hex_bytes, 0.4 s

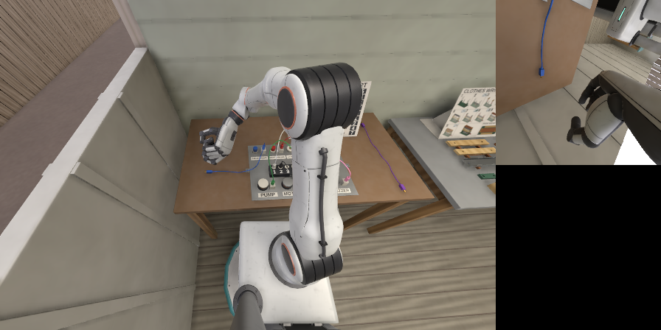R -203 556 452, -94 33 0, 17 48 -86, 21, tips 24 36 154, 24 96 156, 9 62 105, -14 57 94, -30 55 84. Base. Head 0 56. Camera 751, 0 83 55, 100 0 0

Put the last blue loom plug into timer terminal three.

AA99A3A0370BAF5C93D84800800800800800800800800800800800800800800800800800800800800
